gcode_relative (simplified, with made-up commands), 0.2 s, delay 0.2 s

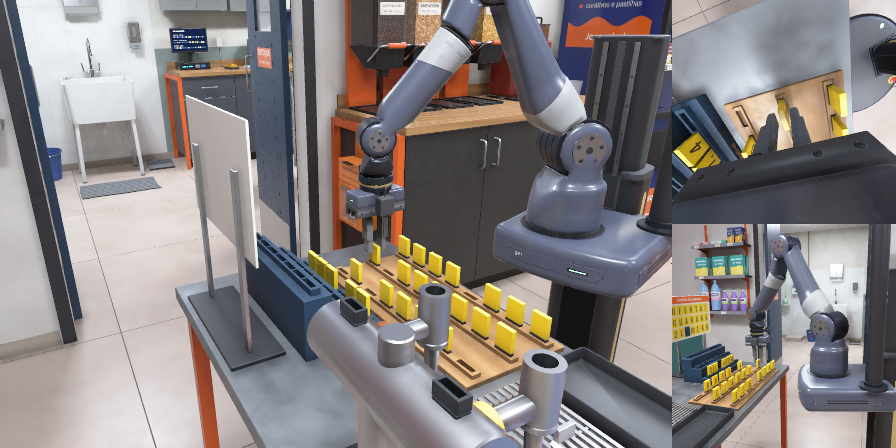R 369 -249 859, 0 0 -100, -97 26 0, 20. Base. Camera 1112 414 1281, -65 -68 -35, -72 69 -1

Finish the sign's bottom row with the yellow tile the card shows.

G4 P0
